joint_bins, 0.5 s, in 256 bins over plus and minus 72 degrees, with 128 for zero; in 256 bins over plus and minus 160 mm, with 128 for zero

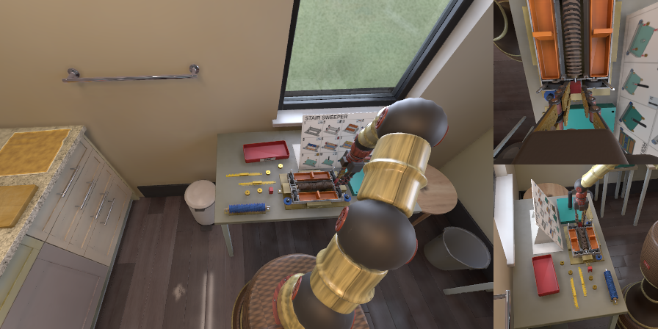R joints 45 27 35 81 0 38 -123, 462 -430 89, 0 0 -100, 98 -21 0, 23. Torso joints 267. Base. Camera 49 165 951, 58 -16 -80, -27 -96 0

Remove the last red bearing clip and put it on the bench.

123 118 123 132 128 139 133 24 128 128 128 128
